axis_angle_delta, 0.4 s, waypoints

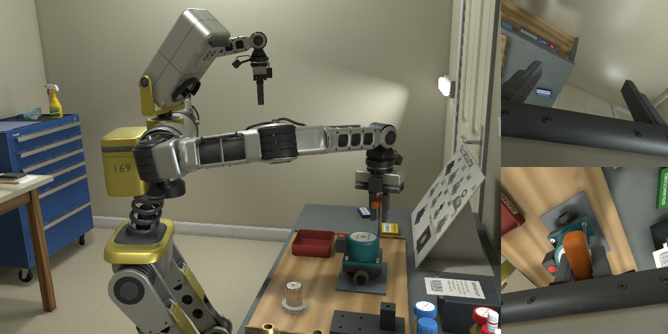R 593 -165 168, 1 0 -100, 86 -51 0, 17. L 311 448 404, 0 0 -100, 0 100 0, 110. Base. Camera 288 -1325 615, -1 97 -25, 100 0 -4

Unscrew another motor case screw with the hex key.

right position: 0.1 0.0 -0.1; rotation: 0.00 0.01 1.00 51.5; gripper: 0.0
left position: 0.0 0.0 0.0
base: 0.0 0.0 0.0
